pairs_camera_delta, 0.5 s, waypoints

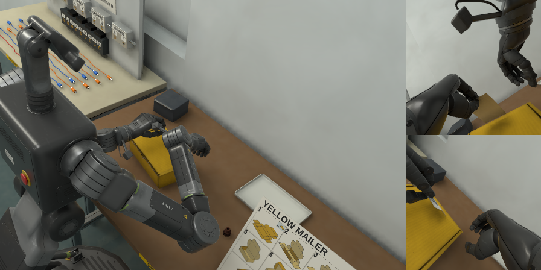R -41 75 1476, -4 67 74, 60 -58 55, 29, tips 15 26 124, 21 69 125, 4 71 125, -13 70 121, -27 73 109. L -150 -15 1508, 59 20 78, -57 79 22, 0, tips 16 -41 123, 22 -51 126, 5 -53 125, -12 -48 120, -28 -49 110. Base. Camera 1171, 12 -74 -66

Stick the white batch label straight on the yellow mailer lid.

R: position x=-1 y=-1 z=+1 grip=+1 thumb thumb_x=+0 thumb_y=-2 thumb_z=+0 index index_x=+0 index_y=+0 index_z=+0 middle middle_x=+0 middle_y=-1 middle_z=+0 ring ring_x=+0 ring_y=+0 ring_z=+0 little little_x=+0 little_y=+0 little_z=+0 | L: position x=-8 y=+23 z=+15 rotation rx=+3.5 ry=+4.7 rz=-6.2 thumb thumb_x=+2 thumb_y=-14 thumb_z=-5 index index_x=-1 index_y=+10 index_z=-4 middle middle_x=+0 middle_y=+5 middle_z=-2 ring ring_x=+0 ring_y=+0 ring_z=+0 little little_x=+0 little_y=+0 little_z=+0 | base forward=+0 left=+0 turn_left=+0.0
